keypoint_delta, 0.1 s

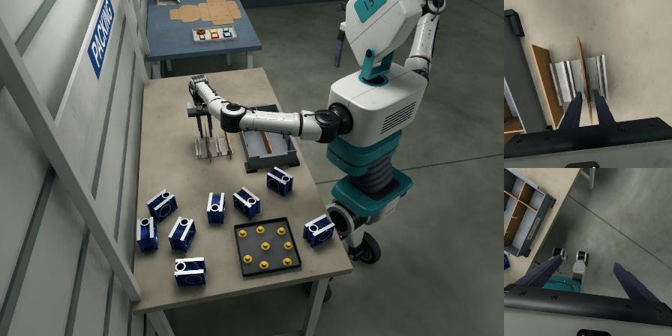R 409 710 1396, 0 100 0, 81 0 58, 128. L -220 973 1217, 0 100 0, -98 0 -19, 29. Base. Camera 1038, -1 70 72, 100 1 0

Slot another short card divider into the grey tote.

R500500500 L500510500528500505472500495 B500500500
